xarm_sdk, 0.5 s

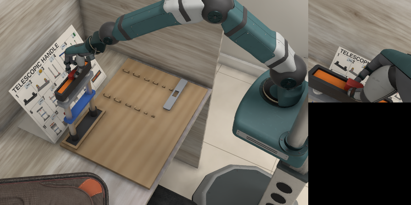R 709 326 361, 4 33 -94, 100 4 5, 5, tips 17 33 124, 16 60 126, 6 45 63. Base. Camera -82 989 1456, 34 -51 -79, -83 -56 1
arm.set_servo_cartesian([708.6, 326.0, 361.2, 176.8, -19.0, 93.3])
arm.set_gripper_position(40)
arm.move_thumb(16.6, 33.1, 124.2)
arm.move_index(16.3, 59.9, 125.7)
arm.move_middle(6.2, 45.4, 62.9)
base.move(0.0, 0.0, 0.0)

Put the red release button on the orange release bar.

arm.set_servo_cartesian([708.3, 325.9, 361.5, 176.8, -19.1, 93.3])
arm.set_gripper_position(139)
arm.move_thumb(16.0, 26.2, 124.4)
arm.move_index(14.9, 68.2, 125.9)
arm.move_middle(6.2, 43.9, 66.4)
base.move(-0.1, 0.0, 0.0)
